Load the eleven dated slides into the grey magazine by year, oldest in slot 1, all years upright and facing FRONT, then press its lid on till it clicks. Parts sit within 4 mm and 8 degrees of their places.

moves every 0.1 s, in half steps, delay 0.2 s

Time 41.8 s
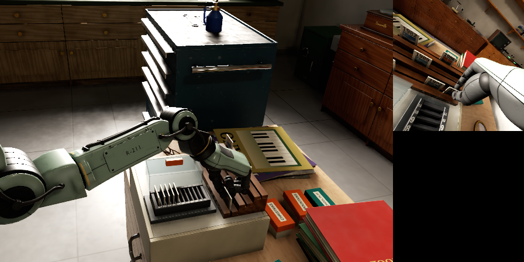C531 R532649427509600502598491516000t520544649i522567650m508553589r487549580e431597363

R500496500t500501499i500498499
R500484500t501505498i501495498m500500499r500500499
R496470501t501509497i501492497m500500496r500500496
R477460501497500500500t501510497i502491497
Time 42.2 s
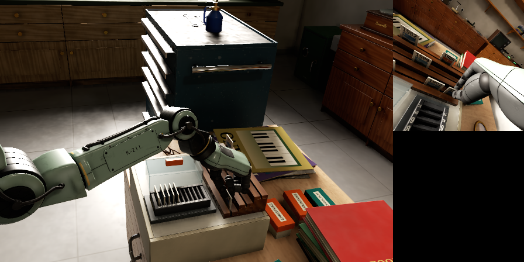C531 R532648427509600502598491516000t519545649i522564651m508553589r487549580e431597363

R453460504493502501500i502490496m500500496r500500496
R434466507490502501500m500500496r500500497
R422476507489500502500m500500496r500500497
R416490507487500503500m500500496r500501497
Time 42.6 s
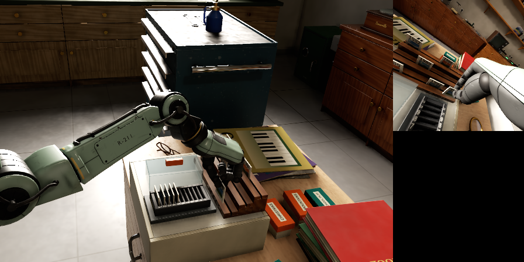C531 R525640428509600499598491516000t520547648i523564650m508553585r487549575e428598362

R419500507487502503500
R429506506489502502500m500500496r500501497
R443508505491500502500
R469508503494500502500m500501497r500501497
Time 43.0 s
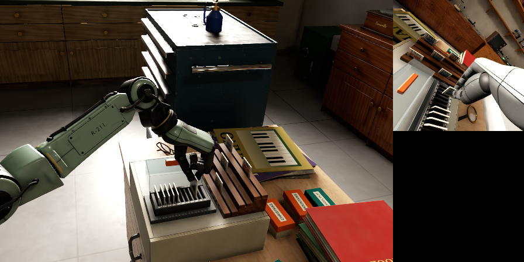C531 R507638429508599490599493515000t520547648i523564650m508553580r487550572e420600361

R490508501
hold
Rm500500499r500501499
hold
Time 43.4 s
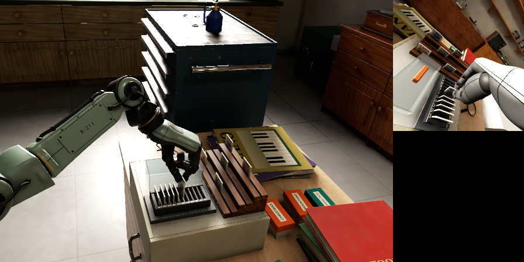C531 R501639429507599487599495516000t520547648i523564650m508554577r486551568e417601360

hold
R497508503499500498500
R497514505496498498500
R495514504500498500500
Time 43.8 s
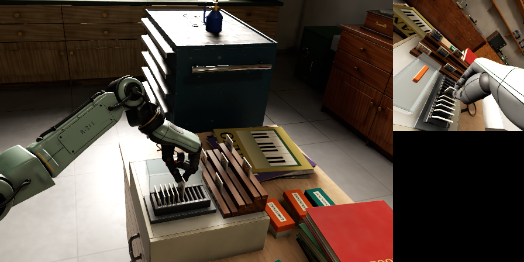C531 R501640429507599487599495516000t520547648i523564650m508554576r486552568e417601360

R498508501506500500500
R502508493514502504500
R504510489518502506500
R502508490514500504500
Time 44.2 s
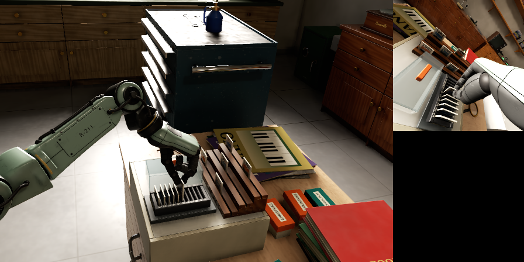C531 R501642430507599488599495516000t520547648i523564650m508554576r486552568e417601360

hold
R500500500500500500500
Rt502509497i501491497
Rt502507498i501493498
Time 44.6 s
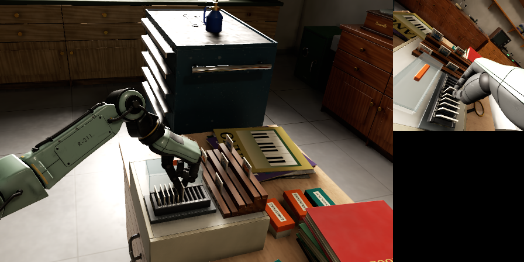C531 R501644428505600496599496515000t520547648i523564650m508554576r486552568e415602356

R500502497503500500500t500502499i500498499
R502504496504500502500t500499500i501500500
R502504496504500502500
Rt500499500i500501500
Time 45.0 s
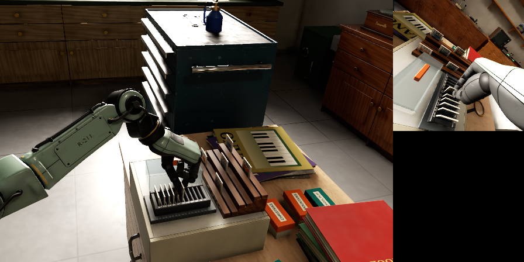C531 R501644428505600497599496515000t520546648i522565650m508554576r486552568e415602356

Rt500499500
R500498500t500496500i499503499
R500490500t500493500i499506499m500499503r500499503
R503484503t500492501i499506500m500500505r500499506
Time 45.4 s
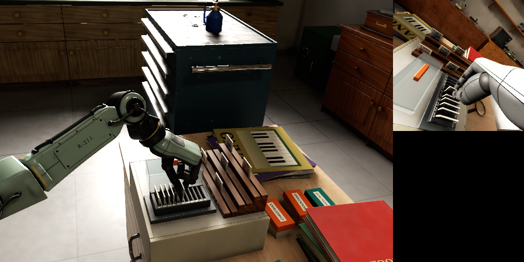C531 R501644428504600499599496515000t520546648i522566650m508554576r486552568e415602355

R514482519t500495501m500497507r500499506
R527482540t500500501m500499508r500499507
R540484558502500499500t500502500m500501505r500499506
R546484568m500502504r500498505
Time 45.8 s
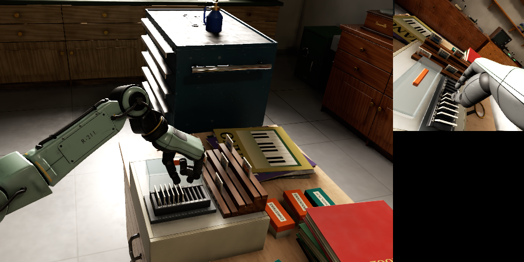C531 R503641431504600499599496515005t520538649i522572650m508551582r487550574e416602357

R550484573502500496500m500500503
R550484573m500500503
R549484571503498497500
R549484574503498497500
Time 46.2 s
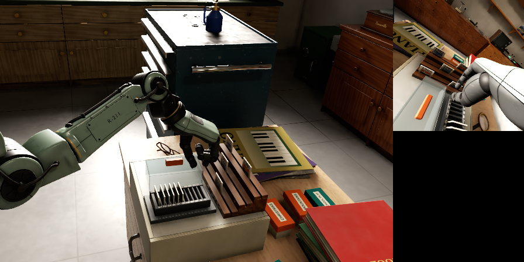C531 R514638446506600499599495515003t520540649i521572650m508552588r487548579e426596370

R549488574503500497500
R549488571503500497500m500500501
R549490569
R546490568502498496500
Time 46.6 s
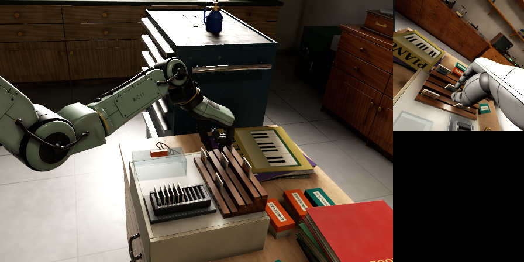C531 R525635462507600500599493515003t520540649i521572650m508553589r487548580e437587384

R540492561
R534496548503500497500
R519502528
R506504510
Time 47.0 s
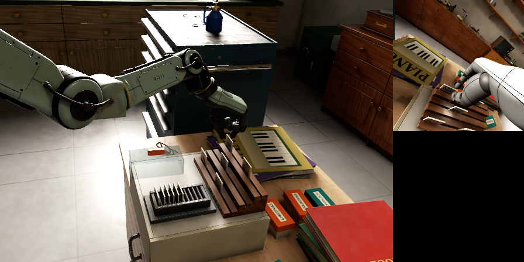C531 R534633476508600501598492516003t520540649i521572650m508553590r487548580e447573398

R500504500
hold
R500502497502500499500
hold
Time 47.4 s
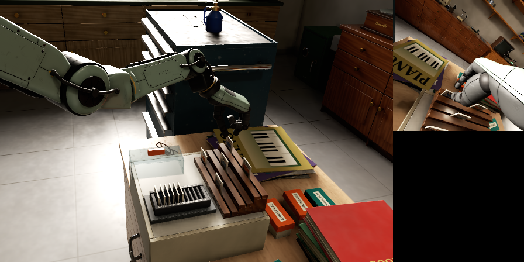C531 R536634479509600502598491516003t520540649i521572650m508553590r487548580e450568401

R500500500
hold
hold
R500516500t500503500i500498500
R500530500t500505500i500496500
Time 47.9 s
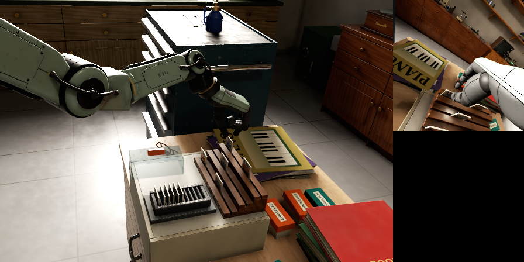C531 R536634479509600502598491516003t520540649i521572650m508553590r487548580e449569401

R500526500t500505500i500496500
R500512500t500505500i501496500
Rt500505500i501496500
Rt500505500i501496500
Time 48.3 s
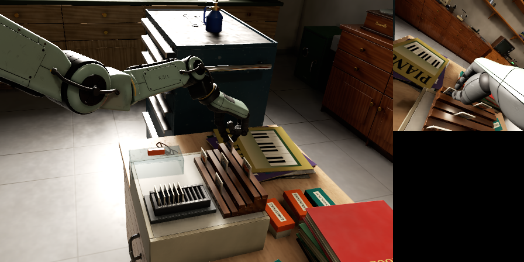C531 R536639479509600502598491516000t520545649i522569650m508553590r487548580e450567402

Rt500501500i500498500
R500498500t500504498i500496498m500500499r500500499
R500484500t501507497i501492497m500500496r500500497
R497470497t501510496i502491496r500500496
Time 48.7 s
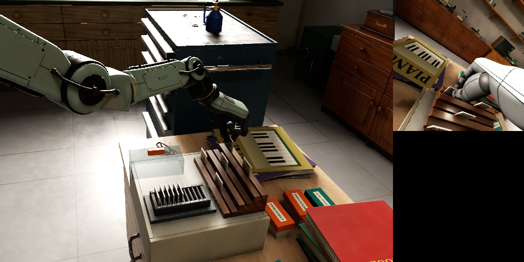C531 R536639479509600502598491516000t520547649i522567651m508553590r487548580e450567402

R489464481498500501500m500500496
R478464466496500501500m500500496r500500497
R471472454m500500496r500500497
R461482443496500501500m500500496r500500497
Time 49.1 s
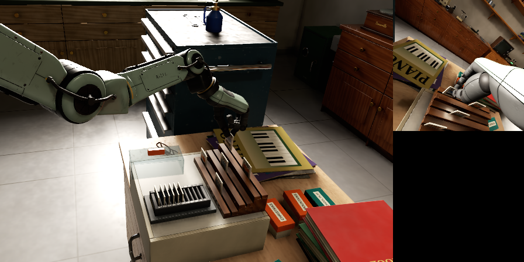C531 R534632476509600501598491516000t520549648i523566649m508553585r487548576e448571399

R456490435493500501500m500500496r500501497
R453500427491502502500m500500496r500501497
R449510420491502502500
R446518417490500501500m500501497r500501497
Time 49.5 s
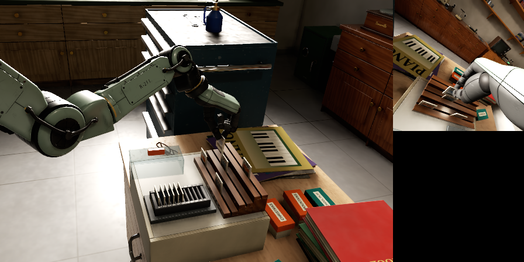C531 R526628463509600498598491516000t520549648i523566649m508553580r487549572e440583389

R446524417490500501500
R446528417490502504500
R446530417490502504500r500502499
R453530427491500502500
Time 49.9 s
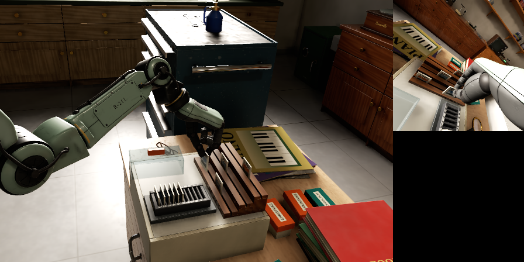C531 R514632445508599492598493516000t520549648i523566649m508554576r487550568e430594375

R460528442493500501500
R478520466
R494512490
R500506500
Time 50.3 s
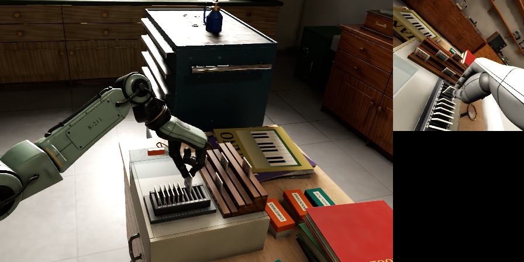C531 R504638430508599487599495516000t520549648i523566649m508554576r487552568e420600363

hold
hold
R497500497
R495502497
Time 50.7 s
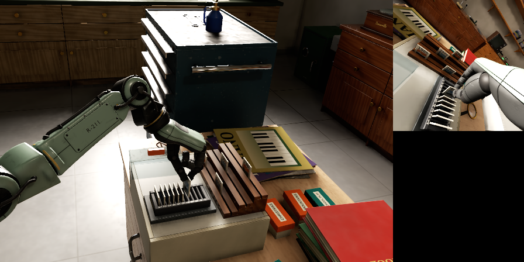C531 R504639430507599487599495516000t520549648i523566649m508554576r487552568e419600362

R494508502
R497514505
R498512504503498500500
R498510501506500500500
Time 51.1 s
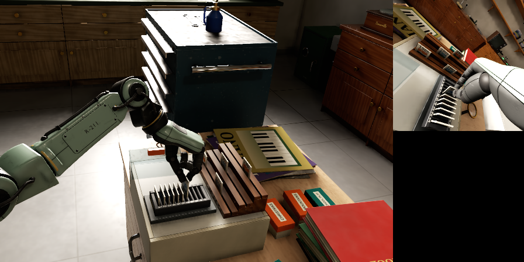C531 R503641430507599487599495516000t520549648i523566649m508554576r487552568e418600361

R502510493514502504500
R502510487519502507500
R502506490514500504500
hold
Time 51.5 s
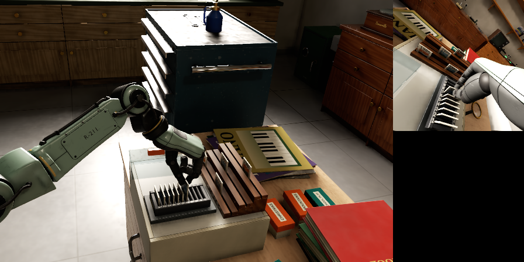C531 R503643430505600494599496515000t520549648i523566649m508554576r487552568e418601359

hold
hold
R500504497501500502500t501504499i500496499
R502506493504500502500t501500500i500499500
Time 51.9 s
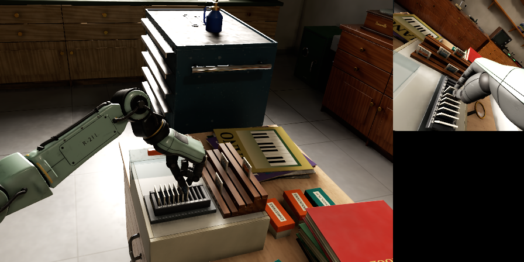C531 R503643429504600498599496515000t520549648i523566649m508554576r487552568e417601357

R502504496504500502500t500499500i500501500
R500502500
R500500500t500499500i500501500
R499498498t500498500
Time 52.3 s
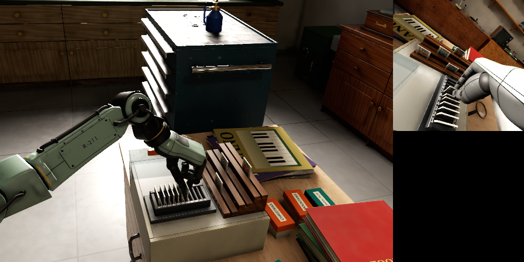C531 R504644429503600500599497515000t520548648i523567650m508554576r487552568e416602356

R499490498t500495500i500503500
R501484504i500504499
R510482526t500496500i500503499m500500501r500500501
R515486551500500497500t500497500i499501500m500501504r500498505
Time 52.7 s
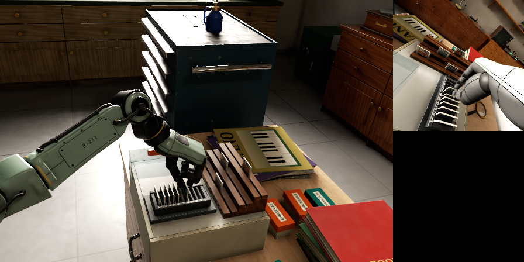C531 R503643429503600500599497515000t520545648i523569650m508554576r487552568e416602356

R522492574i499501501m500499508r500497508
R526498588500500497500m500499505r500497508
R529500591502500496500t500499501m500499507r500499506
R528504593503498495500m500499506r500500504
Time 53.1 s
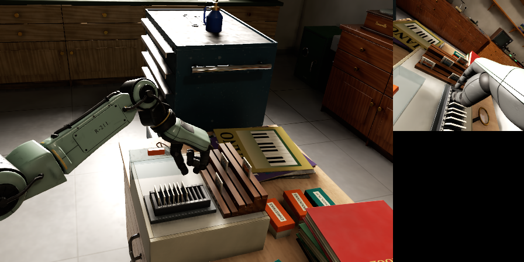C531 R507641441504600500599496515002t520541648i522572650m508553582r487549574e421599364

R526506591
R526506588502500496500
R524506580502500496500m499500501r500500501
R520508562503498497500
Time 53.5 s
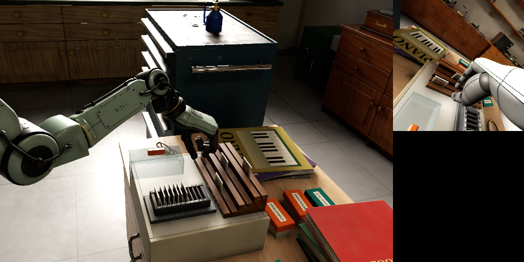C531 R514642462507600501599493516003t520540649i522572650m508552588r487549579e430592379

R510508533
R502506509
hold
hold
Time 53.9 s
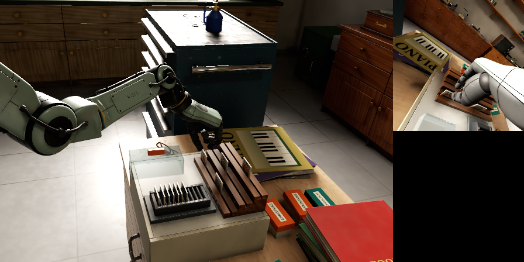C531 R517644473508600501598492516003t520540649i522572650m507552589r487549580e436584391

hold
hold
R500518500t500504499i500498500
R500532500t500506499i500496500
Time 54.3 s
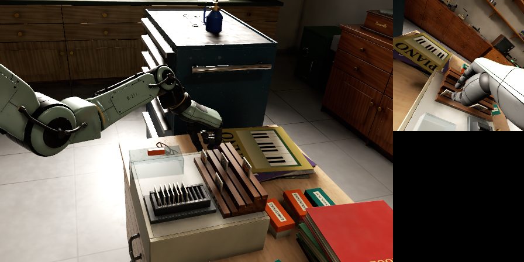C531 R517644473509600502598491516003t520540649i522572650m507552589r487549580e435584391

R500526500t500506500i500496500
R500510500i500496500
Rt499503500i500496500
Rt500504500i501495500
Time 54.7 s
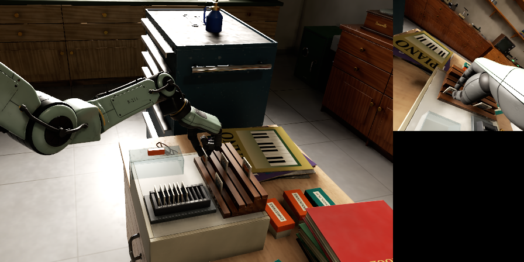C531 R517649473509600502598491516000t520546649i522568650m507552589r487549580e436583391

R500500500t500501500i500498500
R500498500t501505498i501496498r500500499
R500484500t501508497i501493497m501500497r500500496
R500468497t501511496i502491496m501500496
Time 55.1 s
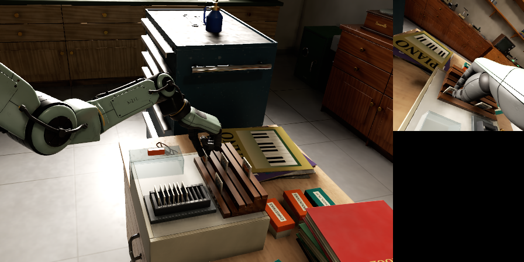C531 R517649473509600502598491516000t520547649i522566651m507552589r487549580e436584391

R498456491t501509497r500500496
R494450481497502500500t501509497m500500496r500500497
R491450463496502501500i501491497m500500496r500500497
R488456447493500501500m500500496r500501497
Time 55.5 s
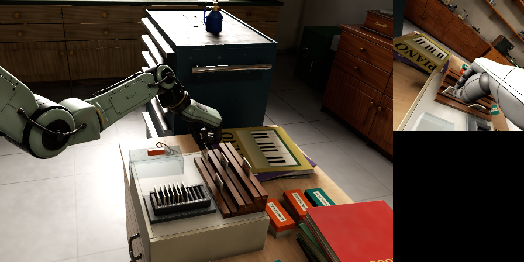C531 R517641471509600502598491516000t520549648i523566650m508552585r487549575e435585390

R483468432493500501500m500500496r500501497
R481480424491500502500
R482494418489502502500m500500496r500501497
R482504418489502502500
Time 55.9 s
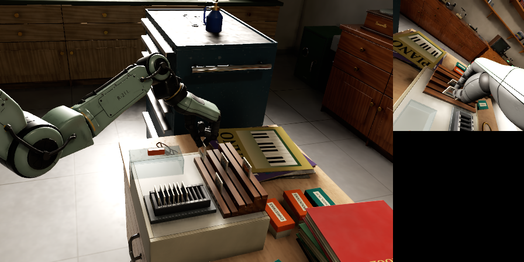C531 R513632459509600498598492516000t520549648i522566650m508552580r487550571e431590382

R480516419490500501500
R481524421490500501500m500502498r500501498
R484530429491502502500
R488530447494502502500
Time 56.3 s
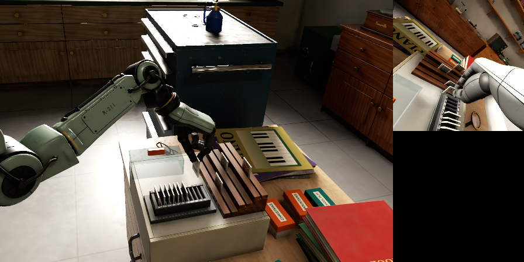C531 R509634441508599491598494516000t520549648i522566650m508553577r487551569e425596371

R494522471496500501500
R498512491497500500500
hold
hold
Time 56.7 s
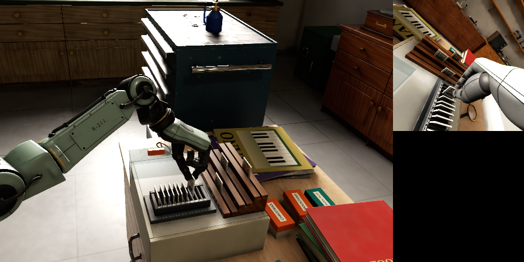C531 R507639431507599487599495516000t520549648i522566650m508554575r486551567e421599363

hold
hold
R497500500500498500500
R494502500499494498500
R496508501
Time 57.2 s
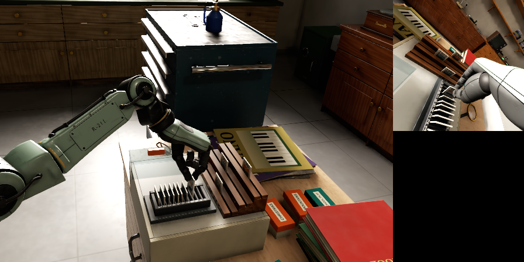C531 R507639431507599487599495516000t520549648i522566650m508555575r486551567e421599363

R497512503500498500500
R497512503501500502500
R498510501504500502500
R502510493514500504500
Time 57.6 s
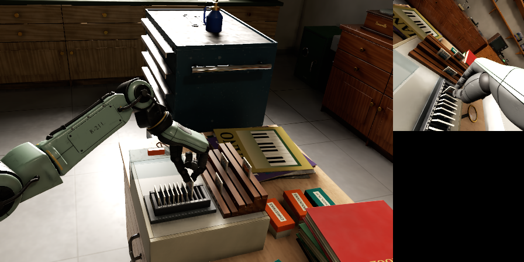C531 R506641431508599486598495519000t520549648i522566650m508555575r486551567e420600363

R504510486519502507500
R502506490514502504500
hold
hold
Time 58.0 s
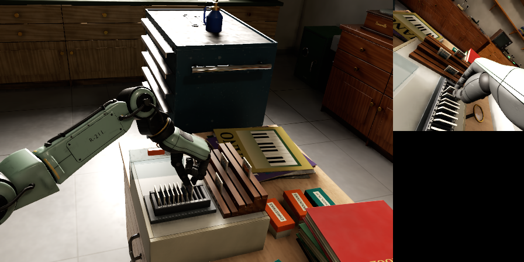C531 R506643430504600496598496517000t520549648i522566650m508555575r486551567e419601359

hold
R500504497501500502500t501507498i501493498
R502504493504500502500t500502499i500498499
R502504496504500502500t500499500i500501500
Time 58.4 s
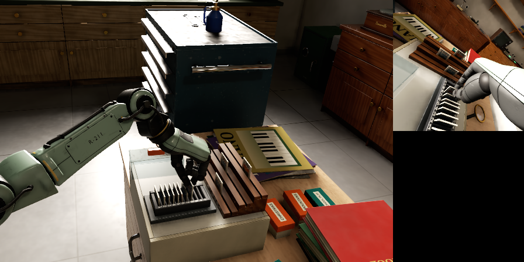C531 R506644430505600497598496517000t520549648i522566650m508555575r486551567e418601359

hold
R500500500t500499500i500501500
R500498500t500499500
R500490500t500496500i499503500
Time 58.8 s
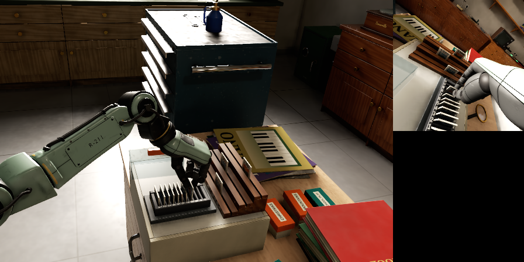C531 R507644430503600499598497517000t520548648i522568650m508554575r486551567e418601358

R504482502t500494500i499504499
R522478510t500494500m500499502r500499502
R545480522502500499500i500502500m500496505r500498506
R566480533502500496500m500498509r500499506
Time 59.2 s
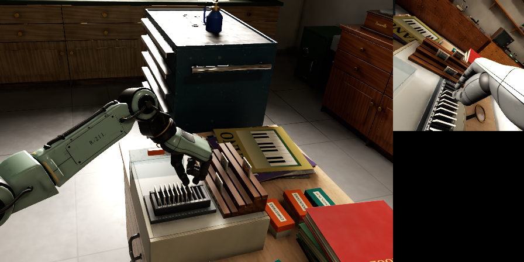C531 R507642430504600499598497517000t519543648i521570649m508554575r487551567e419601358

R577480537m500500506r500499507
R582478537502502496500m500500504r500499506
R584478538m500500503r500499505
R582482537502500496500
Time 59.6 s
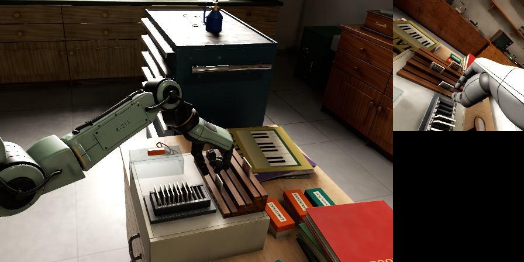C531 R522637437505600500598495517003t519540648i521572650m508552584r487549575e428597367

R581484538503500495500m499500503r500500502
R569488533i500501500m499500503
R554492525
R530500513503500497500m500501502
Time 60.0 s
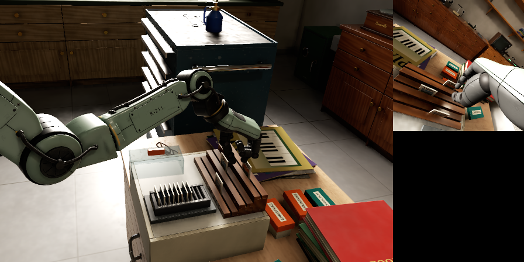C531 R540634446508600501598492516002t519540648i522572650m508552587r487549579e442588377

R510504505
hold
hold
hold
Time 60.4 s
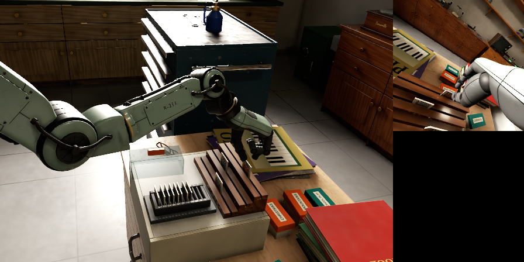C531 R546634448508600502598491516003t519540648i522573650m508552589r487549580e448583381

R500502500
R500504500
R499516498t500504500i500497500
R500528500
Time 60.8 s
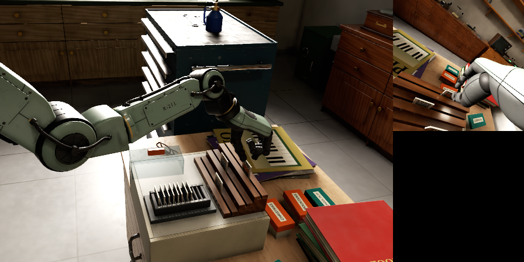C531 R546634448509600502598491516003t519540648i522573650m508552589r487549580e448584381

R500524500i500496500
R500512500t500503500i500496500
Rt500503500
Ri501496500
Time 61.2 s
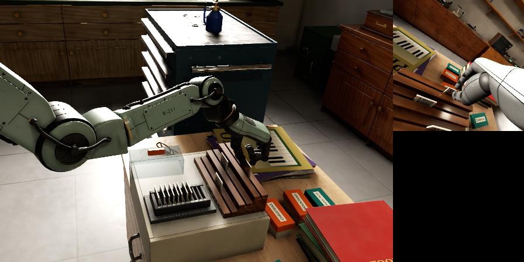C531 R546639448509600502598491516000t520544648i522569650m508552589r487549580e448584380

Rt500503500i501496500
R500498500t500503500i501496500
R500484500t500502499i500498499
R496470498t500505498i500495498m500500497r500500497
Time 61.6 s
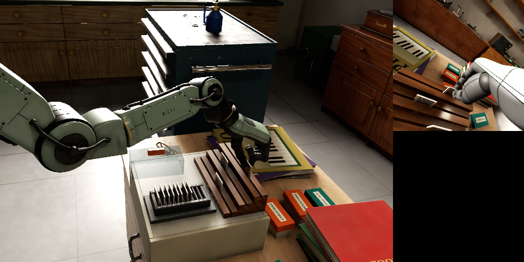C531 R546639448509600502598491516000t520546649i522566650m508552589r487549580e448584380

R479470491497500500500t501509496i501491496m500500496r500500496
R457482481493500501500t501509497
R440492473493502501500m500500496r500500497
R430500468490502501500m500500496r500500497
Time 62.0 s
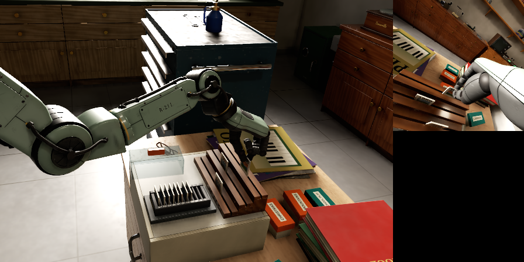C531 R543633447509600501598491516000t520547648i522565650m508553586r487549577e446585380

R426508466489500502500m500500496r500500497
R424514468490500504500m500500496r500501497
R423518466490502504500m500500496r500501497
R426520466490502501500
